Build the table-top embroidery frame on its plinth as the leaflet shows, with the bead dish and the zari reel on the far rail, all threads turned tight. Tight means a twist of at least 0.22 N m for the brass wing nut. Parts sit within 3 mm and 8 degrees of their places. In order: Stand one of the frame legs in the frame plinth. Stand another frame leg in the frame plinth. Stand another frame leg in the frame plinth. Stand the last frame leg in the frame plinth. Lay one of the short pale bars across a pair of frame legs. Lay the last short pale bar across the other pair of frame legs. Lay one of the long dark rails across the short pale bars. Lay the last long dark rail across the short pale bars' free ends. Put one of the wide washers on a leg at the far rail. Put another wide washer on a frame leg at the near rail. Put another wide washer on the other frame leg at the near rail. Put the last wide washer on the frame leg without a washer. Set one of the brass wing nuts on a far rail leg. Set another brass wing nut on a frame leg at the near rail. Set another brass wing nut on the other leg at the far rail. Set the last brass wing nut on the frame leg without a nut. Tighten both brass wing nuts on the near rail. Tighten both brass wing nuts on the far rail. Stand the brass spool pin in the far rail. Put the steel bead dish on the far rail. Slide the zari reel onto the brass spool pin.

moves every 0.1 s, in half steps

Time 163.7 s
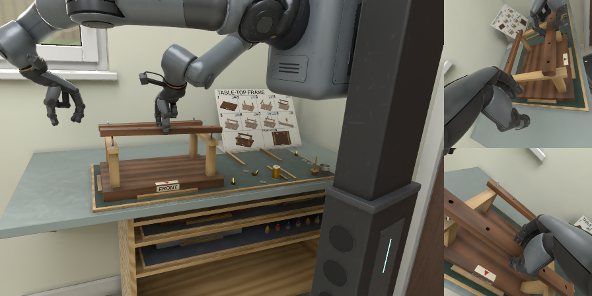C517 R459555472501600501462500593024t517527623i525568624m506568624r486543556e534477506 L394546461500600500447500415045t516484624i526423625m506423624r487459566e446479390

hold
hold
hold
hold
R502486499
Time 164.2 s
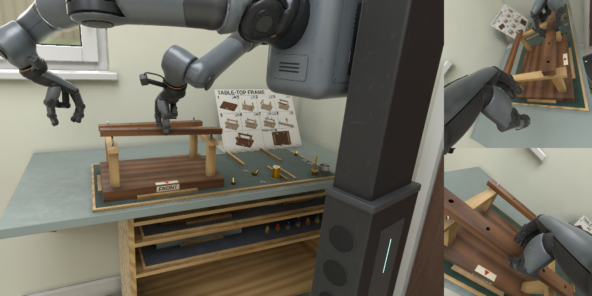C517 R460555472501600500462500592024t517527623i525568624m506568624r486543556e534479507 L394546460500600500447500415045t516484624i526423625m506423624r487459566e446479390

R502476499
R500482500
hold
R501498502
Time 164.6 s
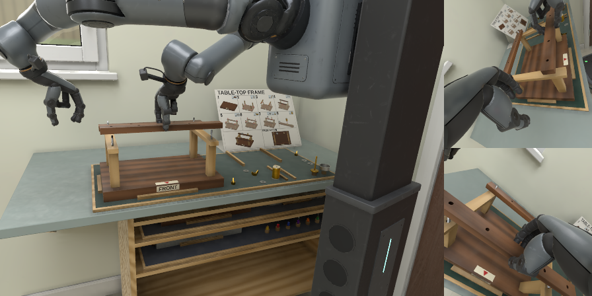C517 R460552472501600500462500592024t517527623i525568624m506568624r486543556e534478507 L394546460500600500447500415045t516484624i526423625m506423624r487459566e446479390

hold
hold
R502504499
R502510499500498500500
R500510500
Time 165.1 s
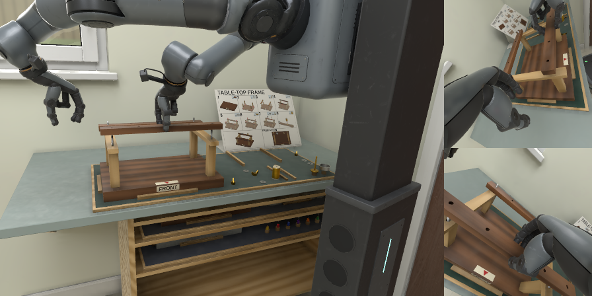C517 R460553472501600501461500592024t517527623i525568624m506568624r486543556e534478507 L394546460500600500447500415045t516484624i526423625m506423624r487459566e446479390

R500508500
R500508500
R500506500
R502504499
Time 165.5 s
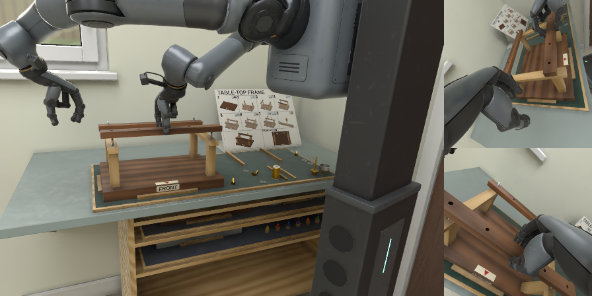C517 R459555472501600501461500592024t517527623i525568624m506568624r486543556e534479507 L394546460500600500447500415045t516484624i526423625m506423624r487459566e446479390

hold
hold
R500498500
R500500500
R500512500
